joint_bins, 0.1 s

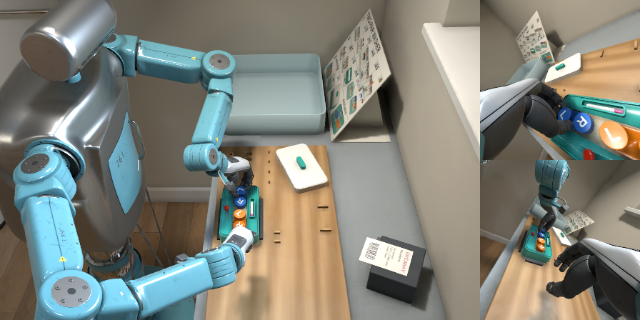R joints 102 70 -118 112 130 -29 -54, 431 -214 130, 0 25 -97, 42 88 22, 33, tips 15 23 125, 24 71 125, 6 71 125. L joints 86 6 -105 103 57 -112 153, 419 48 82, 4 1 -100, -60 -80 -3, 24, tips 15 -26 124, 24 -65 125, 6 -65 125. Torso joints 307. Base. Camera 513 -891 1067, -7 73 -68, 100 5 -5

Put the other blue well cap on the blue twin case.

128 128 128 128 128 128 128 89 128 128 128 128 128 128 128 128 128 131 131 124 135 122 134 119 23 128 128 128 128 128 128 128 128 128 128 128 128 128
